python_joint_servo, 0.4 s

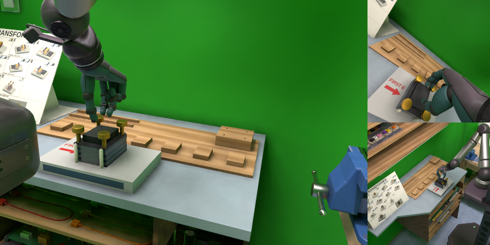R joints 50 48 61 134 53 -40 -73, 447 33 136, 0 0 -100, 100 2 0, 33, tips 15 23 124, 24 70 125, 7 71 125, -10 40 66, -21 39 60. Torso joints 827. Base. Camera -103 -341 361, 89 29 -34, 33 -94 6
arm.servo_j([0.869, 0.832, 1.057, 2.336, 0.924, -0.694, -1.273])
arm.gripper.move(0.033)
arm.move_thumb(0.015, 0.023, 0.124)
arm.move_index(0.024, 0.070, 0.125)
arm.move_middle(0.007, 0.071, 0.125)
arm.move_ring(-0.010, 0.040, 0.066)
arm.move_little(-0.021, 0.039, 0.060)
torso.move(0.827)
base.move(0.000, 0.000, 0.000)

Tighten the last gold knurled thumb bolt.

arm.servo_j([0.867, 0.732, 0.789, 2.155, 0.552, 0.241, -1.804])
arm.move_thumb(0.014, 0.023, 0.124)
arm.move_ring(-0.010, 0.040, 0.065)
